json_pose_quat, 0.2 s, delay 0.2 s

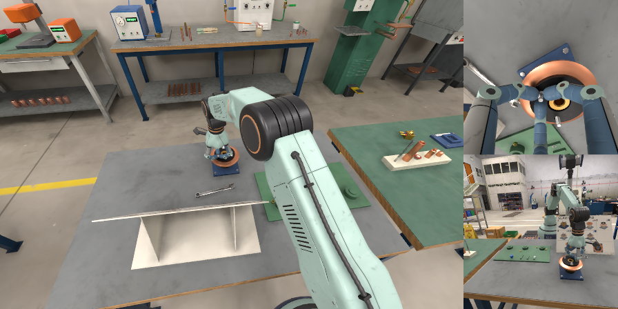R 610 149 944, 0 0 -100, 48 -88 0, 10, tips 0 -12 132, 11 6 132, -12 6 132. Base. Camera 49 195 1551, 67 -13 -73, -18 -98 0
{"arm": {"position": [0.610, 0.149, 0.944], "rotation": [0.000, 0.968, 0.249, 0.002], "gripper": 0.010, "thumb": [0.000, -0.012, 0.132], "index": [0.011, 0.006, 0.132], "middle": [-0.012, 0.006, 0.132]}, "base": [0.000, 0.000, 0.000]}

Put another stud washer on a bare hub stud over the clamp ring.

{"arm": {"position": [0.611, 0.149, 0.944], "gripper": 0.018, "thumb": [0.000, -0.017, 0.132], "index": [0.015, 0.009, 0.132], "middle": [-0.016, 0.009, 0.132]}}
